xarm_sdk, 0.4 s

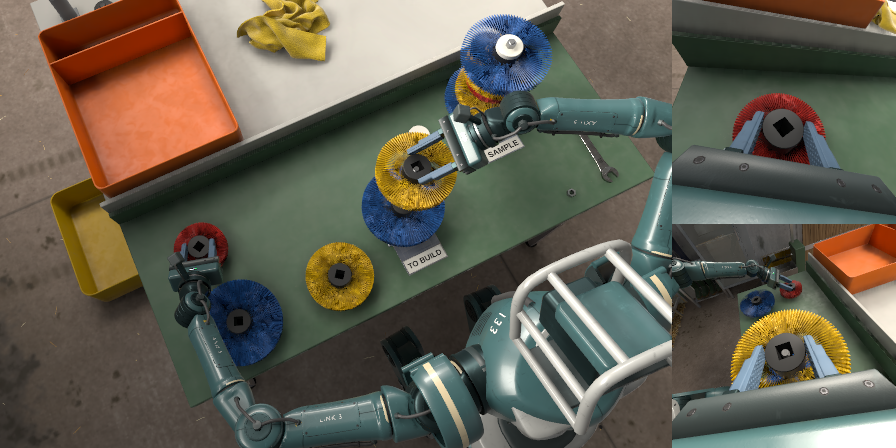R 456 37 310, 13 81 -57, 99 -15 1, 54. L 586 527 50, 78 -22 -58, -27 -96 0, 55. Base. Camera 152 371 1279, 26 -13 -96, -44 -90 0
right.set_servo_cartesian([456.3, 37.3, 310.0, 178.8, -55.1, 82.2])
right.set_gripper_position(420)
left.set_servo_cartesian([585.5, 526.6, 50.2, -179.9, -54.6, -16.0])
left.set_gripper_position(426)
base.move(0.0, 0.0, 0.0)

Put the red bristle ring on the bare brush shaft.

right.set_servo_cartesian([456.5, 36.4, 260.3, 178.5, -55.5, 82.5])
right.set_gripper_position(347)
left.set_servo_cartesian([585.7, 526.5, 50.2, -179.9, -54.6, -16.0])
left.set_gripper_position(351)
base.move(-0.1, -0.1, 0.0)
